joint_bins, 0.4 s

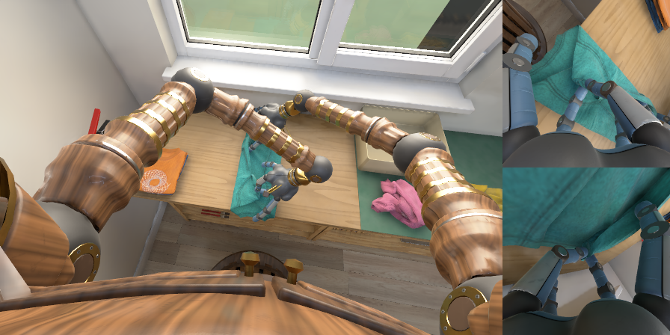R joints 24 60 -97 66 102 -45 -62, 739 99 877, 1 67 -74, 0 74 67, 0, tips 0 -9 178, 116 0 177, 0 10 181, -116 0 177. L joints 3 72 -120 99 75 -100 15, 440 26 886, 0 59 -81, 1 81 59, 0, tips 0 9 181, 116 0 177, 0 -10 179, -115 0 177. Torso joints 484. Base. Camera 103 9 1709, 46 7 -88, 15 -99 0

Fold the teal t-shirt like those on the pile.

127 128 128 128 128 128 128 0 128 128 128 128 128 128 128 128 128 128 128 128 129 128 128 129 128 128 128 0 128 128 128 128 128 128 128 128 128 128 128 128 128 128 128 128
